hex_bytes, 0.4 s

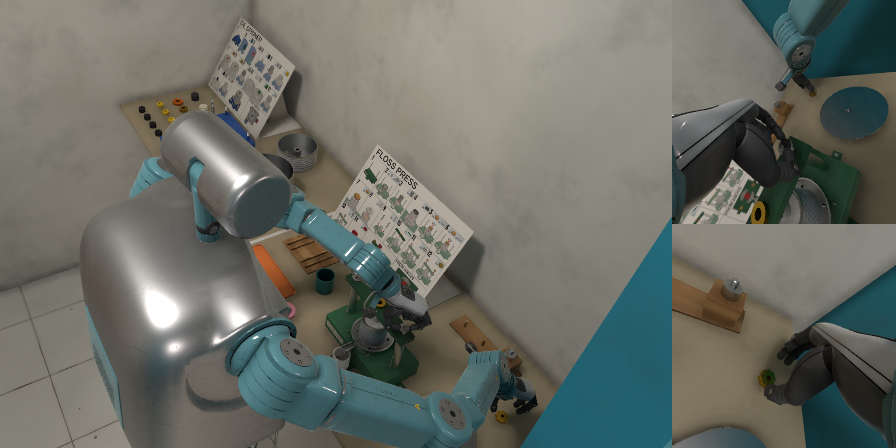R 519 1211 717, 0 100 0, 99 0 10, 44, tips 15 17 124, 24 76 125, 7 77 125. L 260 1067 815, 1 100 0, -100 1 -5, 10, tips 18 -29 107, 18 -64 108, 6 -45 64. Base. Camera 1264, 7 68 73, 100 -10 0

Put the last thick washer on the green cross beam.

8008008008008008008A3800800800800800800800800800800800818800800800FFF8017F17FD800800800800800800800800800
